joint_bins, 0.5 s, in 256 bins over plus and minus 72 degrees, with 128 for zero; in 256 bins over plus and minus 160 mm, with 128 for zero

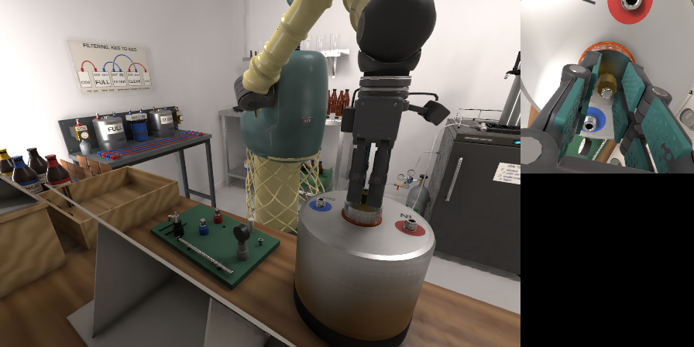R joints 134 -17 -24 83 33 -60 113, 858 -249 1046, 1 0 -100, 68 -73 1, 23. Torso joints 609. Camera 1137 -521 1219, -88 28 -38, 31 95 -1

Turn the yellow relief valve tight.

131 134 137 128 116 132 92 52 128
